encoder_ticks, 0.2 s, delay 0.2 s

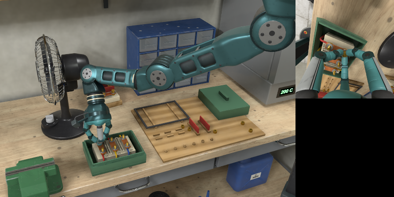R joints -13 51 33 32 -108 55, 555 166 74, 1 0 -100, 78 -63 0, 9, tips 0 -13 150, 11 6 149, -12 7 151. Torso joints 824. Base. Camera -112 836 833, 48 -70 -53, -82 -57 2
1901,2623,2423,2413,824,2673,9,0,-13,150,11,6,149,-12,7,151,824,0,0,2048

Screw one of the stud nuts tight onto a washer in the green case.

1918,2512,2649,2500,906,2992,0,0,-4,145,-2,-1,142,4,-2,141,825,0,0,2048
